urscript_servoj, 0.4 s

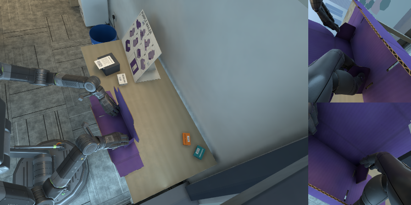R joints 21 13 -28 107 5 -76 23, 498 -101 855, 14 2 -99, 98 17 15, 96, tips 15 -16 121, 22 105 124, 4 106 126, -13 107 122, -27 102 103. L joints 30 23 -32 87 55 -59 -62, 527 102 809, 41 0 -91, -18 98 -7, 0, tips 19 -52 118, 16 -62 125, 4 -57 124, -12 -51 120, -25 -55 109. Torso joints 324. Base. Camera 460 -434 1862, 27 44 -86, 94 -30 14
servoj([0.3647, 0.2298, -0.4878, 1.8731, 0.0888, -1.3218, 0.3960]) # right
rq_move(0) # right
set_thumb([0.015, -0.016, 0.121]) # right
set_index([0.022, 0.105, 0.124]) # right
set_middle([0.004, 0.106, 0.126]) # right
set_ring([-0.013, 0.107, 0.122]) # right
set_little([-0.027, 0.102, 0.103]) # right
servoj([0.5186, 0.3997, -0.5594, 1.5253, 0.9563, -1.0252, -1.0900]) # left
rq_move(255) # left
set_thumb([0.019, -0.052, 0.118]) # left
set_index([0.016, -0.062, 0.125]) # left
set_middle([0.004, -0.057, 0.124]) # left
set_ring([-0.012, -0.051, 0.120]) # left
set_little([-0.025, -0.055, 0.109]) # left
set_torso([0.324])
set_base([0.000, 0.000, 0.0000])

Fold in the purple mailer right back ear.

servoj([0.5509, 0.2131, -0.5389, 1.6506, 0.2782, -1.5440, 0.3977]) # right
set_thumb([0.017, -0.011, 0.123]) # right
set_index([0.021, 0.105, 0.124]) # right
set_middle([0.004, 0.106, 0.125]) # right
set_little([-0.028, 0.105, 0.102]) # right
servoj([0.5154, 0.3861, -0.5737, 1.4676, 0.9527, -1.0189, -1.1080]) # left
rq_move(254) # left
set_thumb([0.019, -0.071, 0.107]) # left
set_index([0.019, -0.038, 0.116]) # left
set_middle([0.005, -0.048, 0.120]) # left
set_ring([-0.012, -0.050, 0.119]) # left
set_little([-0.028, -0.055, 0.109]) # left
set_torso([0.323])
set_base([0.000, 0.000, -0.0004])
